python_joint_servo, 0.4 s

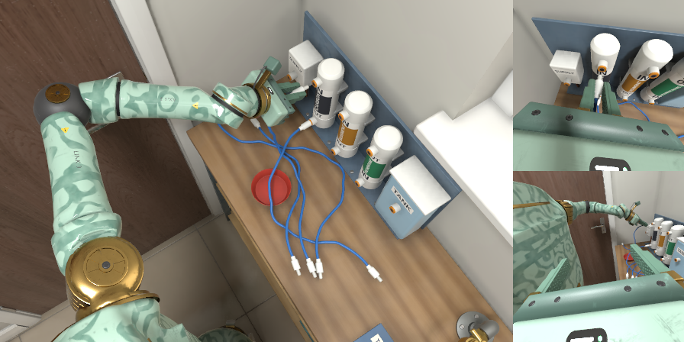R joints 28 44 -15 133 -75 75 -70, 310 -88 366, -21 98 -7, 98 21 3, 110. L joints 74 91 -81 114 47 -45 -115, 523 503 234, 80 17 -58, 9 -98 -15, 14. Torso joints 331. Base. Camera 248 21 1103, 12 37 -92, 90 -43 -6
right.servo_j([0.480, 0.775, -0.258, 2.313, -1.308, 1.315, -1.222])
right.gripper.move(0.110)
left.servo_j([1.295, 1.585, -1.422, 1.985, 0.820, -0.785, -2.003])
left.gripper.move(0.014)
torso.move(0.331)
base.move(0.000, 0.000, 0.000)

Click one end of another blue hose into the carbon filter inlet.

left.servo_j([1.301, 1.547, -1.408, 1.947, 0.848, -0.797, -2.027])
left.gripper.move(0.000)
